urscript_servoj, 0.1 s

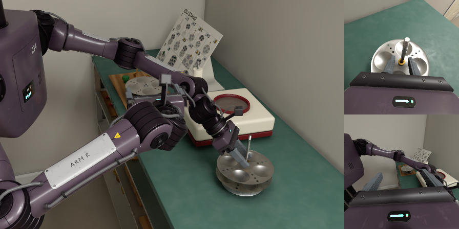R joints 61 48 -43 96 -62 54 -130, 472 -51 368, -26 96 -9, 96 27 2, 110. L joints 69 22 -76 64 -36 -32 -88, 750 61 90, 70 -17 -69, -24 -97 0, 36. Torso joints 705. Base. Camera 575 -922 837, -5 85 -52, 100 8 4
servoj([1.0605, 0.8304, -0.7440, 1.6681, -1.0804, 0.9461, -2.2697]) # right
rq_move(0) # right
servoj([1.2011, 0.3799, -1.3261, 1.1232, -0.6290, -0.5626, -1.5311]) # left
rq_move(172) # left
set_torso([0.705])
set_base([0.000, 0.000, 0.0000])

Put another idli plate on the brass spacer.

servoj([1.0594, 0.8306, -0.7425, 1.6707, -1.0795, 0.9446, -2.2680]) # right
servoj([1.1987, 0.4213, -1.3130, 1.1980, -0.6575, -0.5883, -1.5043]) # left
set_base([0.000, 0.000, 0.0001])
